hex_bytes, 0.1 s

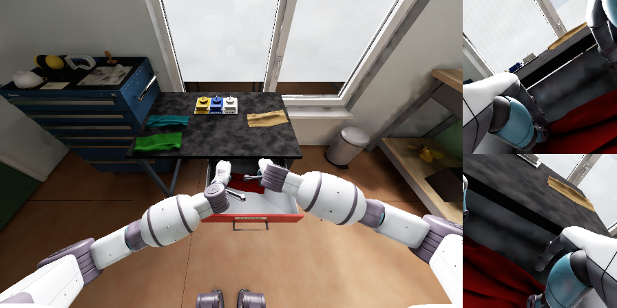R 152 693 390, 0 100 3, 17 -3 98, 46, tips 22 24 153, 30 91 155, 6 91 155. L -30 701 418, 0 91 41, -1 41 -91, 0, tips 22 -47 154, 31 -64 155, 6 -63 154. Base. Head 0 52. Camera 1418, 0 79 62, 100 0 0

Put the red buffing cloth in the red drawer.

8008018258008008009CA800800800800800800800800800800800800800800800FFF800800800800800800800800800800800800800800
